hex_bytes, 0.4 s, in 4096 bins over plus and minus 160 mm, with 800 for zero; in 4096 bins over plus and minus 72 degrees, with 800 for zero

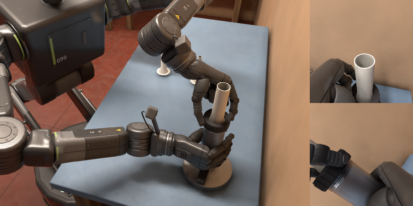R 177 553 461, 90 0 43, 43 1 -90, 10, tips 16 18 123, 20 47 124, 4 41 122, -12 47 122, -28 58 109. L 136 472 453, 13 84 -53, -97 0 -24, 37, tips 15 -10 124, 15 -79 125, 6 -45 62, -10 -43 56, -22 -42 51. Base. Camera 663, -1 68 73, 100 1 0

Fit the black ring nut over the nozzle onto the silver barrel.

7F77DC8128428037FDFFF7EF7F98088008008008008008008008008008008008008077E780C6007F8B0DC71800800800800800800800800800800800800800800800800800800
